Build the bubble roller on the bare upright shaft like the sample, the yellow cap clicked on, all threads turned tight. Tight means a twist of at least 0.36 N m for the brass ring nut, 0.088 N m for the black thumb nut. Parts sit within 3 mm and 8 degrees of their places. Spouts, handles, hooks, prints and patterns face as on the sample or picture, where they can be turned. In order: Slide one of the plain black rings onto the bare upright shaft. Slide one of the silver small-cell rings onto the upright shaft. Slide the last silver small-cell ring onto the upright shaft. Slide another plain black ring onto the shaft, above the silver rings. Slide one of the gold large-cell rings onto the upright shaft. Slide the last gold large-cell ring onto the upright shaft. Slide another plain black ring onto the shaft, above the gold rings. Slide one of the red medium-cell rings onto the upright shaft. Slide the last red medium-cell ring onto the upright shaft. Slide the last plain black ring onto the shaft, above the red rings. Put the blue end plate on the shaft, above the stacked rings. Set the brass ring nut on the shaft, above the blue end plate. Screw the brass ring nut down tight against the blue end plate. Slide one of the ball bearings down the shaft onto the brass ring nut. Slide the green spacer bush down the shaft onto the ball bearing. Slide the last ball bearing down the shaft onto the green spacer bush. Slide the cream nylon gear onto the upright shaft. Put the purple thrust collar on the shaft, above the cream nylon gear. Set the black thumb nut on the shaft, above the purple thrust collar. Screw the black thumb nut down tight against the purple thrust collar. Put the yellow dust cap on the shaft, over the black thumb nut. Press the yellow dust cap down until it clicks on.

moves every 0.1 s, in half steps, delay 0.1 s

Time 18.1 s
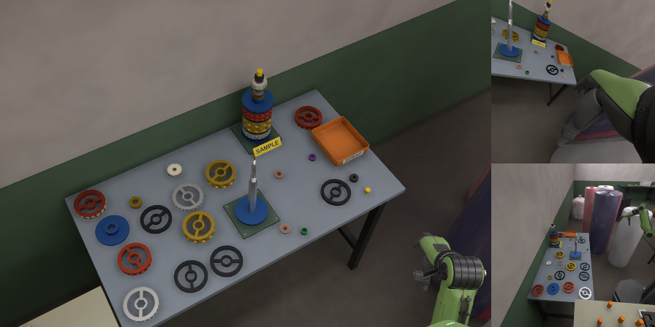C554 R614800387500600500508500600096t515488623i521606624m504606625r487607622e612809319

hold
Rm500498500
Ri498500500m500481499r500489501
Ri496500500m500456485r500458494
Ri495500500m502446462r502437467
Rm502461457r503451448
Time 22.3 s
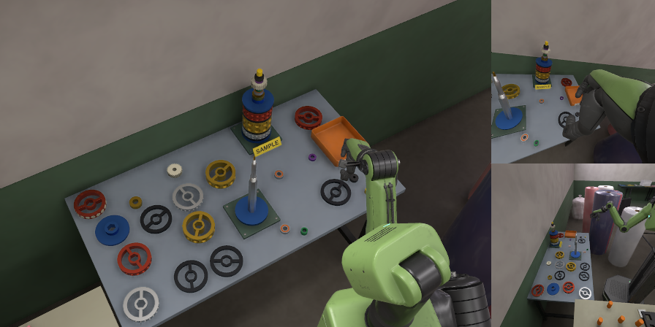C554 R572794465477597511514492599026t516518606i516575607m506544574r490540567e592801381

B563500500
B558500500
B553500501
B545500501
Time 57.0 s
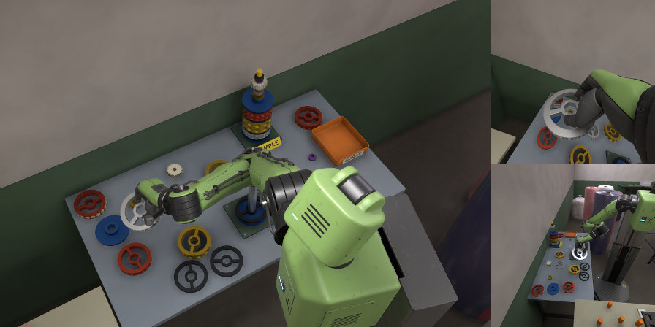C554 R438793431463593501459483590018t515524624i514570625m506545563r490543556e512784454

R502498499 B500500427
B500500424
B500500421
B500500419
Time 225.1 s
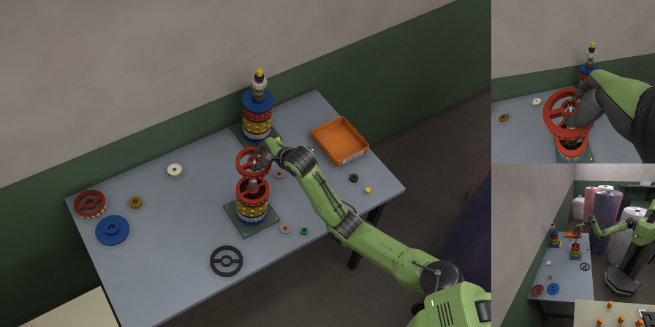C554 R514819482446584505508499600019t515523624i515569625m507545562r490543556e579837434

R502548499500502500500
R499526498
R499506498
hold
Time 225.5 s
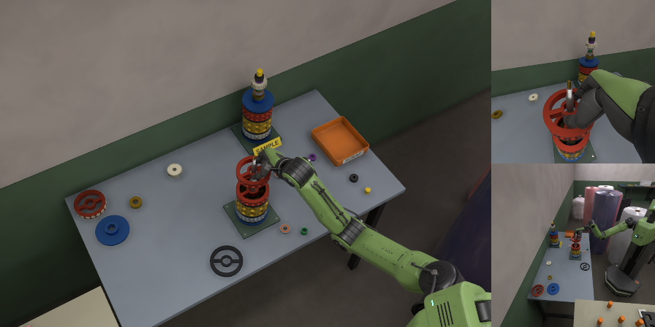C554 R514829482446584506509499600019t515523624i515569625m507545562r490543556e583844432

hold
hold
hold
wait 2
R502506499
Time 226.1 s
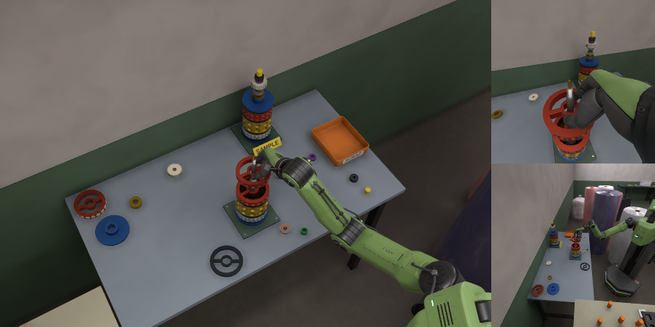C554 R514829482446584506509499600019t515523624i515569625m507545562r490543556e583844432

R504514499500502500500t501522494
R504518499
R501520497
R499522498
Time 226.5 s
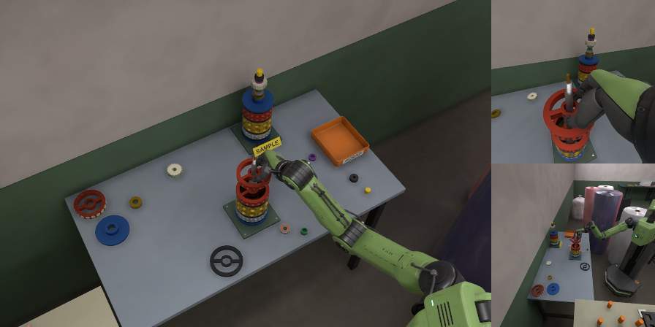C554 R514832482446584506510499599019t514524624i515570625m507545562r490543556e585845432

R499524498
R500522500
R500518500
R501518497
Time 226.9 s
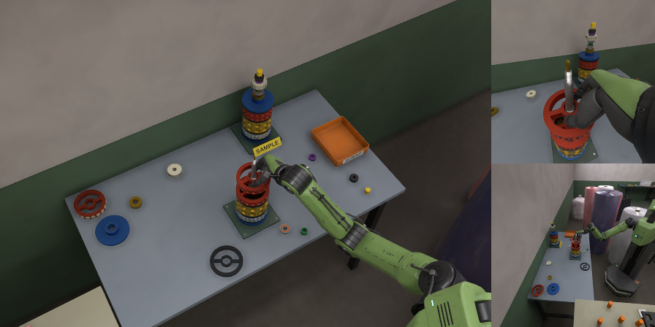C554 R514838482446584507510499599019t514524624i515570625m507545562r490543556e587848431

R501518497
R500522500
R500526500
R501530497
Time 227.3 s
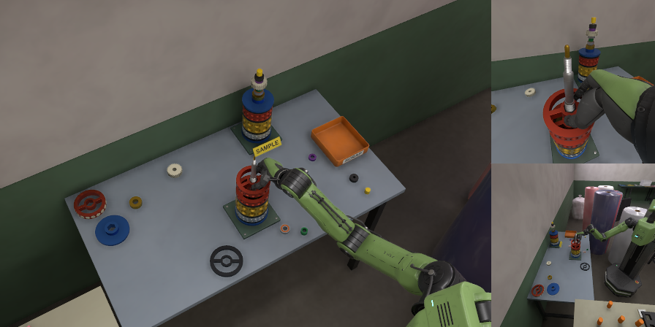C554 R514843482446584506510499599019t514523624i515569625m507545562r490543556e589851430

R502530499
R500528500
R500520500
R501510497
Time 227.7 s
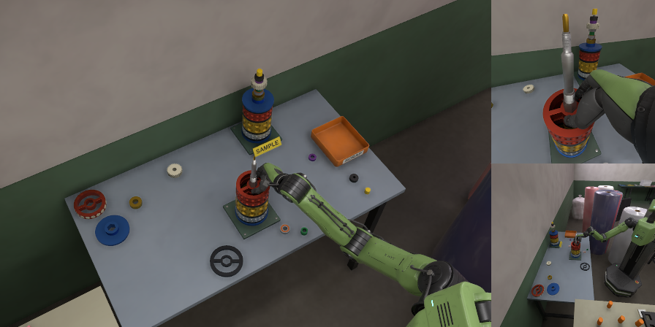C554 R514849482446584506510499599019t514523624i515569625m507545562r490543556e591854429

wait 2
R500498500t503522494
R500500500t502516496i502484495
Rt501506499i501494499
Rt500499500i500501500
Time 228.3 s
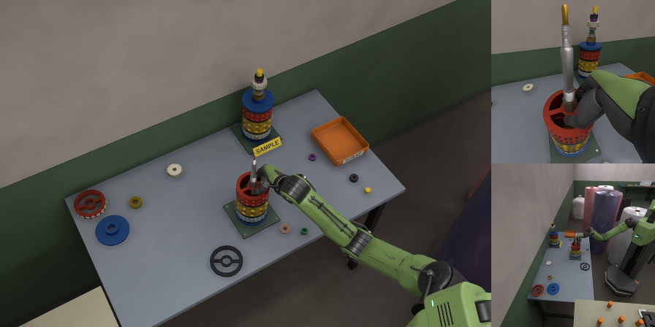C554 R514850482446584506510499599019t515523624i515570625m507545562r490543556e592855428

Rt500498500i500502500
Rt500497500i500503500
Rt500496500i500504500
Rt500495500i500505500m500499505r500498504
Rm500498507r500497506
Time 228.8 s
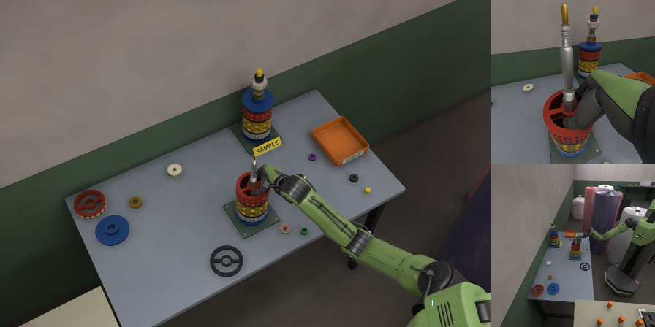C554 R514850482446584506510499599026t514519624i515575626m507545562r490543556e592855428

Rm500499508r500497507
Rm499500506r500499506
R500496500m499500504
R502482499m500500503r500501502
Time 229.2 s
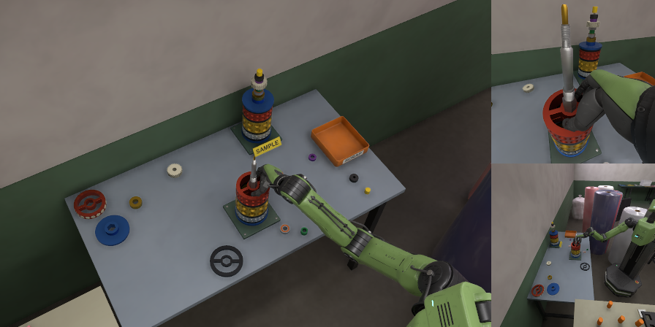C554 R514850482446584506510499599029t514516624i515578626m506543572r490539564e592855428

R508468497500504500500
R526464496501508502500
R544468494500512500500r500500501
R552478493500514500500
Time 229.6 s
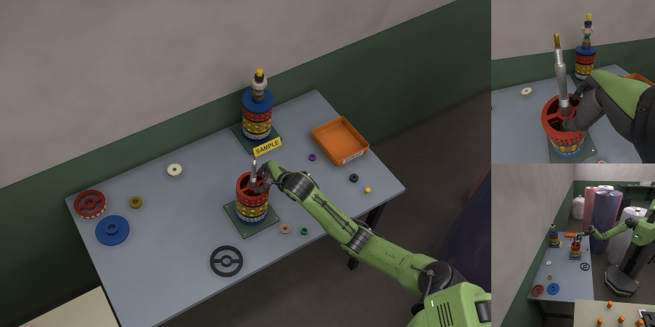C554 R518844482446584509514499599029t514516624i515578626m506543574r490540565e592853430

R551488494500514500500
R530496496
hold
hold
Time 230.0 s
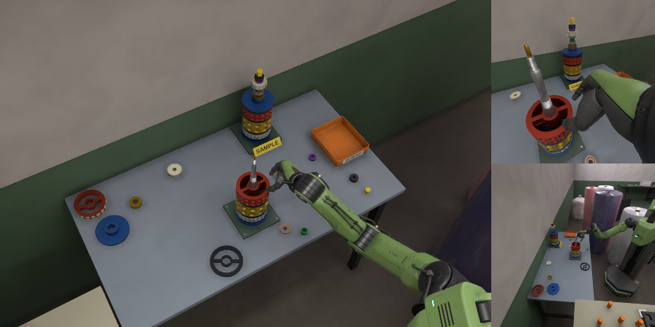C554 R527841481447584513522499598029t514516624i515578626m506543574r490540566e598854433

R499500498500500500500
hold
Rt501499500i500502500
Rt501493501i500508501
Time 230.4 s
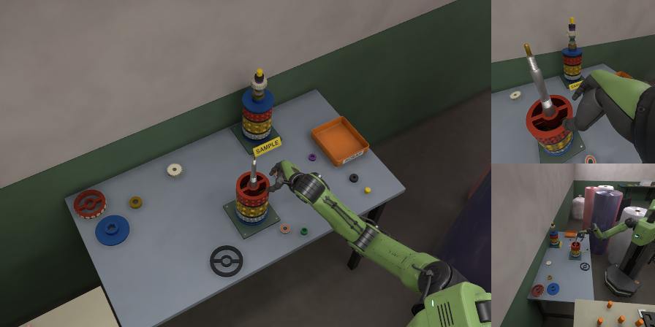C554 R527842481447584513522499598029t515516624i515578626m506543574r490540566e598854433

Rt500483501i500518500
Rt500477499i500523498
Rt500480497i500518497
Rt500488498
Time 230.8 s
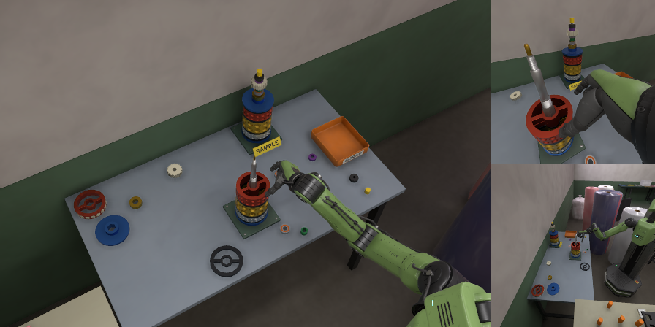C554 R527842481447584513522499598060t515496625i515600625m506543574r490540566e598854433

hold
hold
hold
hold
R497490473500494500500t500511501i500487502
